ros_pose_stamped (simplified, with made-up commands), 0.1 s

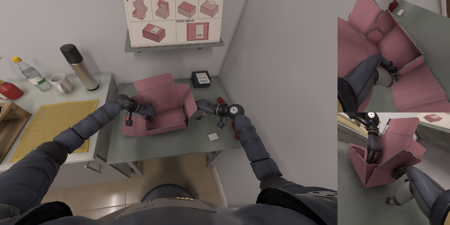R 533 -162 87, 20 42 -88, 59 67 45, 66, tips 15 6 125, 23 85 125, 6 88 125, -10 40 66, -21 39 60. L 542 87 35, 14 2 -99, -15 99 0, 0, tips 16 -35 124, 23 -48 124, 5 -48 123, -10 -43 55, -22 -42 50. Base. Head -3 54. Camera 121 -5 672, 59 -3 -81, -5 -100 0
right_pose: {position: {x: 0.5333, y: -0.1619, z: 0.0874}, orientation: {x: 0.329, y: 0.913, z: 0.240, w: 0.023}}
right_gripper: {position: 0.0657}
right_thumb: {thumb_x: 0.0154, thumb_y: 0.0059, thumb_z: 0.1246}
right_index: {index_x: 0.0233, index_y: 0.0851, index_z: 0.1255}
right_middle: {middle_x: 0.0064, middle_y: 0.0882, middle_z: 0.1255}
right_ring: {ring_x: -0.0103, ring_y: 0.0402, ring_z: 0.0659}
right_little: {little_x: -0.0215, little_y: 0.0391, little_z: 0.0596}
left_pose: {position: {x: 0.5424, y: 0.0869, z: 0.0355}, orientation: {x: -0.075, y: 0.995, z: 0.004, w: 0.072}}
left_gripper: {position: 0.0000}
left_thumb: {thumb_x: 0.0156, thumb_y: -0.0352, thumb_z: 0.1244}
left_index: {index_x: 0.0229, index_y: -0.0477, index_z: 0.1237}
left_middle: {middle_x: 0.0052, middle_y: -0.0481, middle_z: 0.1235}
left_ring: {ring_x: -0.0100, ring_y: -0.0432, ring_z: 0.0554}
left_little: {little_x: -0.0218, little_y: -0.0418, little_z: 0.0504}
base: {forward: 0.0000, left: 0.0000, turn_left: 0.000}
head: {pan: -0.053, tilt: 0.943}

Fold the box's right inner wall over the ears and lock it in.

right_pose: {position: {x: 0.5344, y: -0.1420, z: 0.0864}, orientation: {x: 0.259, y: 0.936, z: 0.234, w: 0.038}}
right_gripper: {position: 0.0671}
right_thumb: {thumb_x: 0.0152, thumb_y: 0.0063, thumb_z: 0.1246}
right_index: {index_x: 0.0244, index_y: 0.0886, index_z: 0.1255}
right_middle: {middle_x: 0.0065, middle_y: 0.0882, middle_z: 0.1256}
right_ring: {ring_x: -0.0104, ring_y: 0.0403, ring_z: 0.0660}
right_little: {little_x: -0.0210, little_y: 0.0388, little_z: 0.0598}
left_pose: {position: {x: 0.5415, y: 0.0864, z: 0.0268}, orientation: {x: -0.074, y: 0.995, z: 0.005, w: 0.068}}
left_thumb: {thumb_x: 0.0193, thumb_y: -0.0568, thumb_z: 0.1165}
left_index: {index_x: 0.0207, index_y: -0.0402, index_z: 0.1202}
left_middle: {middle_x: 0.0056, middle_y: -0.0445, middle_z: 0.1221}
left_ring: {ring_x: -0.0101, ring_y: -0.0429, ring_z: 0.0556}
left_little: {little_x: -0.0213, little_y: -0.0413, little_z: 0.0514}
base: {forward: 0.0000, left: 0.0000, turn_left: -0.001}
head: {pan: -0.054, tilt: 0.943}
